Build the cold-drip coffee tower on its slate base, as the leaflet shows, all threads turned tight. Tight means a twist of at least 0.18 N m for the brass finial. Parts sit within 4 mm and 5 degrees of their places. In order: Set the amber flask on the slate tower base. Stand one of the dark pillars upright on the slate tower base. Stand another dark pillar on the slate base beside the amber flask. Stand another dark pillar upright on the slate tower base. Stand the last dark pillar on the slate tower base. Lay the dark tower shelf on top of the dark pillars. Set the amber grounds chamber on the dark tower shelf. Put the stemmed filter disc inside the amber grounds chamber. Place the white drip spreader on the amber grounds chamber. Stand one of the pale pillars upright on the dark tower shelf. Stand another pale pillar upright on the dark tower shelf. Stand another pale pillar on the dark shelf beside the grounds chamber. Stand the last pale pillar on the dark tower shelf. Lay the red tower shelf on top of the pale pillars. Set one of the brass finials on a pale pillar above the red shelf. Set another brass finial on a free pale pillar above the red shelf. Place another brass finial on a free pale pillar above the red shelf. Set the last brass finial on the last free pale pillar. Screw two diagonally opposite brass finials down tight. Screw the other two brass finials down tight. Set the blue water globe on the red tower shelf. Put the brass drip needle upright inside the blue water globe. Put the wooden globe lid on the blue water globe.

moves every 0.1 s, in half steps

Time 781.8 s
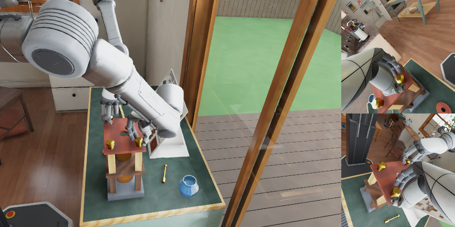C535 R484643417501600500422501562031t515527634i526574635m507574635r489544571e454539358 L453643447499600501495499600031t515473634i526426635m506426635r489457571e423538528

R498498502498388502500e522588560 L498498502498390498500
R498498500498388502500e517570573 L496498501500390498500
R498500500498388500500 L496498499500388498500e505494485
R495500503498388500500 L496498499500388498500
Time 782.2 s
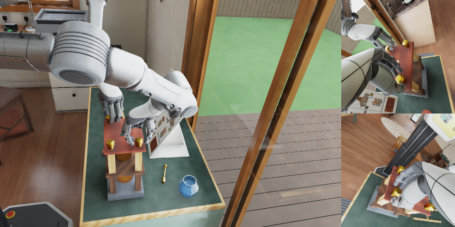C535 R484644416501600500401501487031t515527634i526574635m507574635r489544571e457550370 L454643447499600500425499566031t515473634i526426635m506426635r489457571e422533529

R495496505498388502500 L495500503502390498500e524510446
R497496505498394502500 L496498501503396497500e530506429
R495498503500414500500 L496500499503416497500
R496498501500438500500 L495500497502440498500e518506445
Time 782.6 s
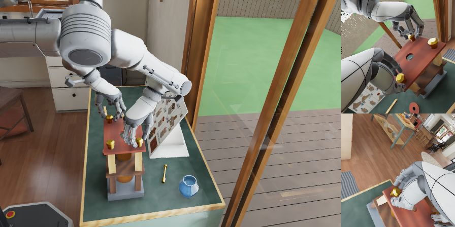C535 R484643416500600500431501427031t515527634i526574635m507574635r489544571e456546383 L453643448499600499400500505031t515473634i526426635m506426635r489457571e426535518

R496498501500468500500 L497500497502468498500
hold
L498498500
hold
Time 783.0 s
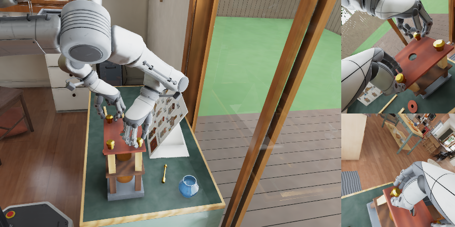C535 R484643417500600500438500422031t515527634i526574635m507574635r489544571e456544384 L453643447500600500400500496031t515473634i526426635m506426635r489457571e428535514

hold
Ri500499500m500499500 L498498500t500498500i500501500
R498496500500500502500t501504500i500495500m500496500 Lt501495500i500504500m500504500
Rt501505500m500495500 Lt501494500i500505500
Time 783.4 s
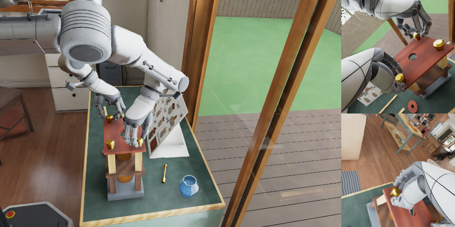C535 R484643417500600500438500422026t515529634i526571636m507572635r489544571e456544385 L453643447500600501400500496026t515470635i526428635m506428635r489457571e428535514

Ri500494500m500495500 Lt501495500i500505500m500505500
Rt500499500i500494500m500495500 Lt500500499i500505500m501505500
Ri500494500m500495500 L500500500498502500500i500503500m501505500
R496500499500502500500t501506499i499498499m500498499 Lt501493498m500501499
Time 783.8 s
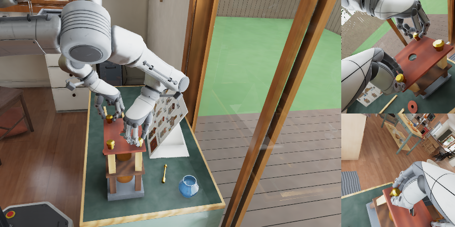C535 R484643417499600500438500422022t515528634i526566636m507567636r489544571e456544385 L454643447500600500400500497022t515471634i526432636m507433636r489457571e428535514

R496502501500508500500t502518495i498495497m499495497r500500498 L498500502500506500500t502481496i499505498m499504498r500499498
R498504502500526498500t503527491i498491496m499492495r500500497 L496502501500524500500t503472492i498509497m499508496r500500497
R496504501500546498500t503526491i498488496m499490495r500500497 L498504500500546500500t503472491i498512496m500511495r500500497
R496504499500572500500t502524492m500489496r500500497 L500504500500572500500t503474491m500511495r500500497e482498554
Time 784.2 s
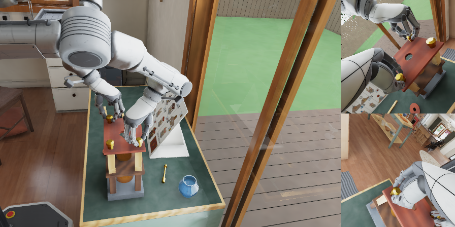C535 R484643417500600500421500438018t516533633i526568635m506567634r489544568e457547383 L453643447500600500402500520019t516467634i526432635m507432635r489457568e426535518

R498504500500594500500t502524492r500500497 L500502500500594500500t503475491r500500497
R498502498500606500500t502524492m500490496r500500497 L500502502500606500500t503475491r500500497
R498504498502610500500t502524492r500501497e499520428 L498502502500610502500t503475491r500500497
R498504498502610500500t502524492r500501497 L498502502498610502500t502475491r500499497
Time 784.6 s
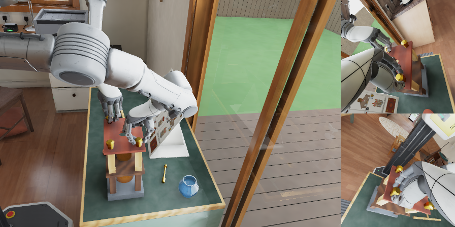C535 R484643417500600499400500509018t516532634i526567635m507567634r489544564e457551370 L453643447500600501442499581019t516467634i526432635m507432635r489457564e422534529

R498502498502608500500t502524492r500501497 L498502500498608502500t502475491r500499497
R497502497502608500500t502524492 L498502502500608500500t502475491r500499497
R497504497502610498500t502524492r500501498 L498502500500608500500t502475491r500499498e518534473
R497504497502610498500t502524492 L498502500500608502500t502475491
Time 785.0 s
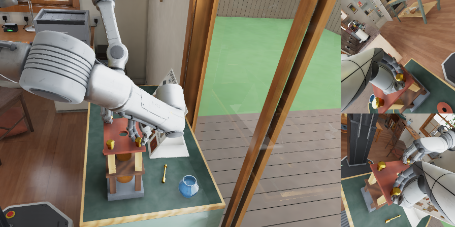C535 R484644417501600499435501576018t516532634i526567635m507567634r489545561e453549351 L453644447501600500515500599018t516466634i526432635m507432635r489455561e423538528

R496502499502608500500t502524492r499502499e468478418 L498502502500608502500t502475491r500498499
R498502500502608500500t502524492 L498502502500608502500t502475491
R498502500500610500500t502524492 L498502502502608502500t502475491
R496502499500610498500t502524492 L496502499502608500500t502475491
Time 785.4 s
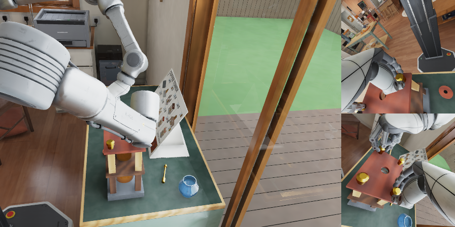C535 R484643417499600499507501600018t516532634i526567635m507567634r488547560e447542336 L454644447500600500579500561018t516467634i526432635m507432635r489453560e429544515

R496502499502606498500t501524492 L496502499502606500500t502475491
R496502501502588498500t501524491 L496502501502588500500t502475491e515516411
R496502501500564498500t501524492 L498502502502564500500t502475491
R496502501498540498500t501524492 L498502502502540500500t502475491
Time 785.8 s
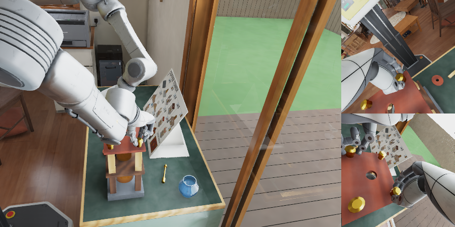C535 R484643416500600500559500581018t516533634i526567635m507567634r488547560e445534337 L454644447500600500600500509018t516466634i526432635m507432635r489453560e432546499

R496502501498524500500t501524492 L496502501500524500500t502475491
Rt501524492 L496500501500512500500t502475491
Rt501524492 Lt502475491
Rt501524492 Lt502475491
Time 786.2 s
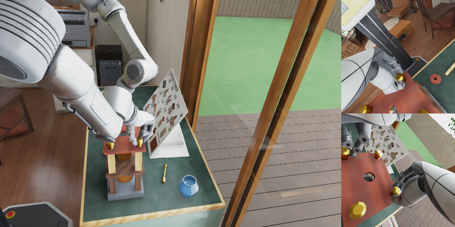C535 R484643416500600500564500577018t516533634i526567635m507567634r488547560e446532339 L454644447500600500600500501018t516467634i526432635m507432635r489453560e432546496

Rt501524492 Lt502475491
R498498502t501524492 Lt502475491i498513495
Rt501524492 Lt502475491
Rt501524492 Lt502475491
Rt501524492 Lt502475491i497512496
Rt501521493i498489496m499492497 Lt502479493i498511497m500509496
Rt500509498i499496499m500496499 Lt501491498i499504499m500504499
R496502501t500499500i500501500m501500500 Lt500501500i501500500m499500500
R496500501500498500500m500501500 L496498501500498500500m500499500
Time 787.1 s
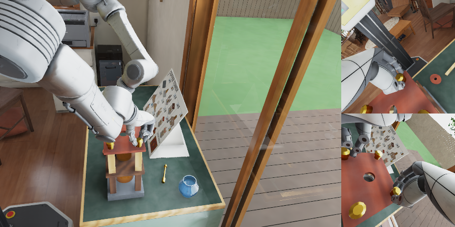C535 R484643416500600500564500577020t515531634i526568635m507568635r488547560e446531339 L454644447500600500600500501020t516468634i527431635m507431635r489453560e432546496

R496500501500496500500i500501500 L496498501500494500500i500499500
R498498502500482500500t500499500m500501500 L496498501500482500500t500500499m500499500
R497498503500466500500t500498500i500502500m500502500 L496496501500466500500t500501500i499497500m500498500
R497498503500438500500t499496500i500504500m500504500 L498496502500438500500t499503500i500495500m500496500
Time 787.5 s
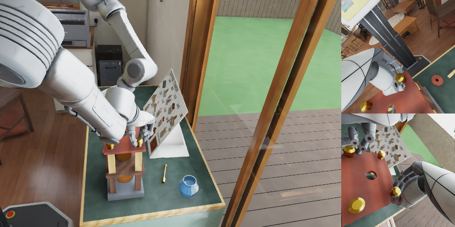C535 R484644417500600500554500584024t515530634i526570635m507570635r488547560e445533337 L453643447500600501599500514024t515470634i527430635m506430635r489453560e432546499

R498496502500410500500 L497498503500410500500t500503500i500497500m500497500
R498498500500394500500t500499500r500498503 L497498505498394500500e482492594
R498498502500390500500m500501500r501497507 L497498505498390500500r500501503
R498498502500388502500r501497507 L497498505498390500500i499500500r500502506
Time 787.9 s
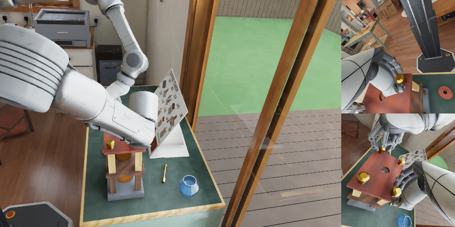C535 R484644417501600500487501599030t515527634i526573635m507573635r489545563e447544336 L453643447500600501567499575030t515473634i527427635m506427635r489454561e428543516

R498496502500388502500m500501500r500499506 L497498503498388500500m500499500r500503507
R497496503500388502500r500500504 L498498502498388498500i499499500r500502507
R495498503500390502500i499501500r500500503 L498498502498390498500
R496498501498390502500 L496498501498390498500r500500503
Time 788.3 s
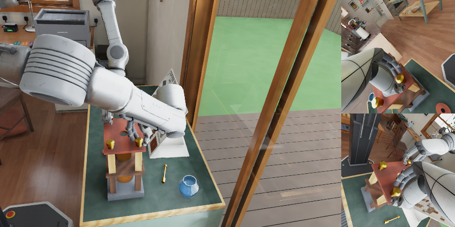C535 R484644417501600501420500559030t515527634i526574635m507574635r489544570e454551352 L454644447499600501493499600031t515473634i525426635m506426635r489457570e423537529

R496498501498388500500e522516615 L496496501498390498500
R497496503498388500500 L496498501500390498500
R497496503498390500500 L498498502500390498500
R498498502496390499500 L498498502502388498500
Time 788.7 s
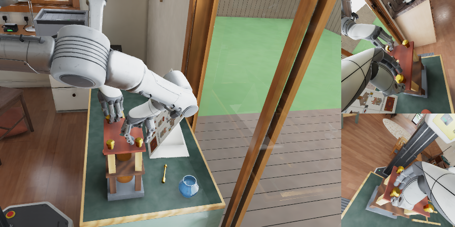C535 R484643417500600501401500484030t515527634i525574635m507574635r489544571e457552371 L454643447499600499424499565031t515473634i525426635m506426635r489456571e422533527

R498498502496390499500e499478584 L496498499502390498500e527502430
R496498501496404499500 L494500501503408497500
R496496501498426500500 L494498499503430497500e520504435
R498496502498458500500 L496500499504458499500
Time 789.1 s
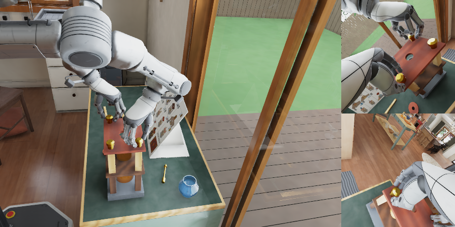C535 R484644417500600500433500426030t515527634i525574635m507574635r489544571e456546383 L453643447499600499400499505031t515473634i525426635m506426635r489456571e427533515

R498496502498482500500 L498498500502482498500
hold
hold
Ri500499500 L500500500t500499500i500501500
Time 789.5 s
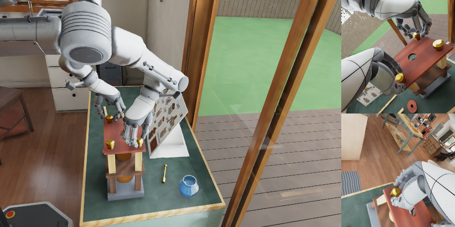C535 R484643417500600500439500421030t515527634i525574635m507574635r489544571e456545384 L453643447500600500400500497031t515473634i525426635m506426635r489456571e427533512

R498498500t501504500i500495500m500496500 L500498498502500498500t501496500i500505500m500504500
R498498500500502498500
Ri500495500m500496500 L498498500t501496500i500505500m500504500
R496498499t500503500i500495500m500496500 Lt500501500i500505500m500505500
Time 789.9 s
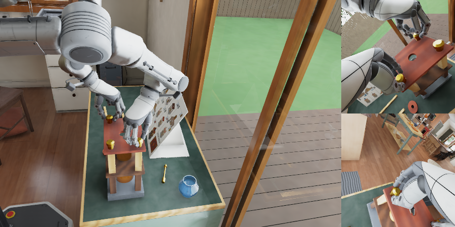C535 R484643417501600500438500421023t515530634i525570636m507570635r489544571e456545384 L454643447500600501400500497024t515470634i525431636m506430635r489456571e428533511

Rt500498500i500499500m500496500 L498500502500502500500i500505500
R498500500500502500500m500496500 Li500501500m500505500
R498502500500508500500t500505499i500496499m500499499 L496500501500508502500t501494499i500503499m500501499
R498502500500524500500t501515497i499491498m500495498r500500498 L496502501500524502500t502484496i499507497m500505497r500500498
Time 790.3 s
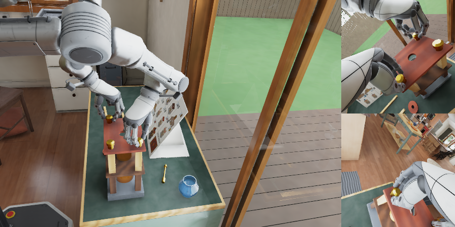C535 R484644417501600500436500423022t515529634i525568636m507567635r489544571e456545384 L454643447500600501400500499022t515471634i526433636m506433635r489456571e428533512

R496502501500544500500t502523493i499488496m500491496r500500497 L496504501500546500500t502480495i498510497m500507497r500500497
R498502502500570500500t502525491i498487495m499488495r500500497 L498504500498572500500t502481495i498510497m500508497r500500497e483504560
R498502502502592500500t502524491r500500497 L498502500498594502500t502479494i498511497m500509497r500500497
R498502500502602500500t502524492i497486495r500500497 L498502502500606502500t502477493i498513496m500510496r500500497
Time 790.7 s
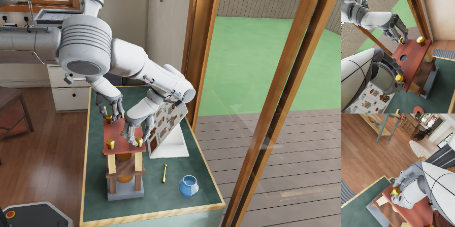C535 R484644417500600499409500460018t516532633i526567635m506567634r489544567e457551378 L454644447500600501411500545019t515469634i525434635m507434635r489456567e424533522

R498502498502604500500t502524492r500500497e498520432 L498502502500608500500t502476492r500500497
R497502497502606500500t502524492r500501497 L498502502498606500500t502476492r500499497
R497502497502606498500t502524492r500501497 L498502502498606502500t502476492r500499497
R497502497502606498500t502525492r500501497 L498502502500608502500t502476492m499510496r500499497
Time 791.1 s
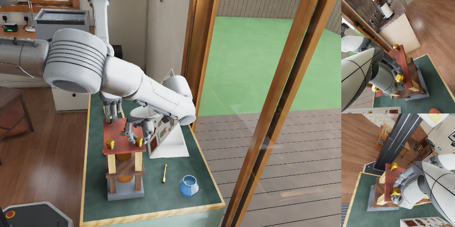C535 R484644417501600499406501533018t516532634i526566635m506566634r489545563e456552361 L453644447501600501467500594019t515469634i526434636m507434635r489456563e422535531

R498502498502606500500t502525492 L498502502500608502500t502476492i498513495e519544477
R498502498502606500500t502525492r500501498 L498502500500606502500t502476492r500499498
R496502499502606500500t502524492 L498502502500606502500t502476492
R496502499502606498500t502524492r500501499e469478426 L498502502500608502500t502476492r500498499
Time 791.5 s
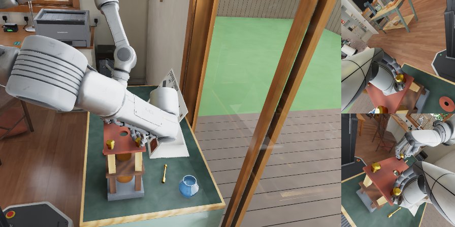C535 R484644417500600499454501589018t516532634i526566635m506566634r489546561e450548342 L453644447501600500542500591019t515468634i526434635m506434635r489454561e426542524

R496502499502604498500t502525492 L498502500502608502500t502476492
R496502499502606498500t502525492m500490496 L498502500502608500500t502476492
R496500501502602498500t501525492 L498500500502604500500t502476492
R496500501500584498500t501525492 L498500502502584500500t502476492e514512415
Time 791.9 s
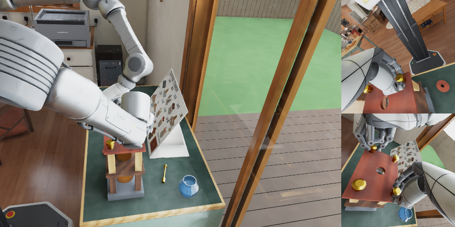C535 R484644417500600500526500597018t516532634i526567635m506567634r489546560e445540334 L453644447500600500593500537019t515468634i526434635m506434635r489453560e431547506

R495502503500562500500t501524492 L498500502502562500500t502476492
R495500503500540500500t501524492 L498500502500540500500t502476492
R496500501500524500500t501524492 L498500500500524500500t502476492
Rt501524492 Lt501476492
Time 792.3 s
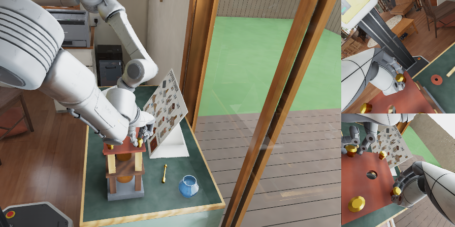C535 R484644417500600500556500583018t516532634i526567635m506567635r489546560e446533337 L453644447500600500600500504019t515468634i526434635m506434635r489453560e432547497

Rt501524492 Lt501476492
Rt501524492 Lt501477492
Rt501524492 L498500502500500500500t501477492
Rt501524492 Lt501477492
Rt500519494i498490497m500492497 Lt501482495i498510497m500508497
R496502501498500498500t500506498i499496499m500497499 Lt500494499i499503499m500503499
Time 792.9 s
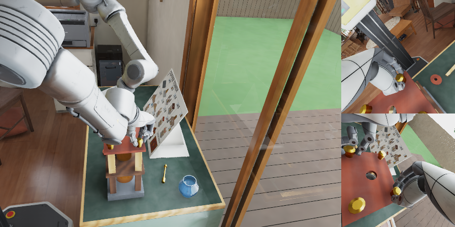C535 R484644417500600500557500582019t516532634i526567635m506567635r489546560e446533338 L453644447500600500600500503019t515468634i526433635m506434635r489453560e432547497

Rt500499500i500501500m500501500 L498502502t500501500i500499500m500499500
R498500502498496500500 L498500502500496500500
R498498502500492500500i500501500m500501500 L498498502500492500500t500501500m500499500
R498498502500480500500t500499500m500501500 L498496500500480500500i500499500
